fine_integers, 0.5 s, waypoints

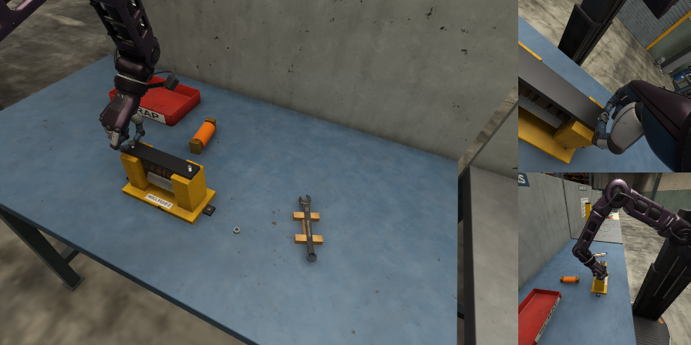R 158 -486 123, 0 -1 -100, -8 100 -1, 7, tips 14 25 90, 15 54 92, 6 36 61, -8 34 54, -18 33 48. Base. Camera -326 -208 573, 34 -60 -72, -84 -54 5
15789,-48603,12302,1255,-31374,104,735,1436,2504,9043,1486,5369,9165,559,3628,6132,-803,3442,5373,-1815,3273,4787,0,0,0

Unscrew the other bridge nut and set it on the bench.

15838,-48907,12383,-14152,-28063,76,367,1437,2906,9044,1486,4871,9166,559,3665,6256,-800,3336,5531,-1768,3263,4959,-9,-6,-6
